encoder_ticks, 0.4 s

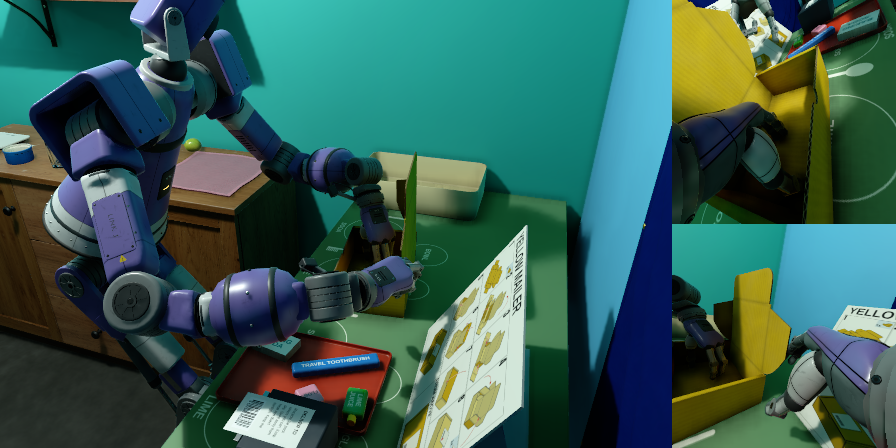R joints 56 37 -25 85 100 -53 -35, 562 -126 881, 3 62 -79, 70 55 45, 70, tips 15 4 125, 23 90 125, 6 89 126, -10 41 66. L joints 47 30 -27 102 52 -71 -27, 485 112 777, 1 0 -100, -55 83 -1, 70, tips 15 -3 124, 24 -89 126, 7 -88 125, -10 -41 62. Torso joints 412. Base. Camera 679 -955 1461, -23 85 -47, 97 25 -2
2682,2474,1766,3013,3185,1442,1648,70,15,4,125,23,90,125,6,89,126,-10,41,66,2583,2390,1739,3208,2645,1245,1743,70,15,-3,124,24,-89,126,7,-88,125,-10,-41,62,412,0,0,2048

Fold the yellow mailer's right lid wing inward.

2581,2516,1761,3191,3115,1524,1754,70,15,4,125,24,89,126,6,89,126,-10,41,66,2577,2389,1735,3195,2642,1252,1735,69,15,-4,124,24,-88,126,7,-89,126,-10,-40,64,412,0,0,2048
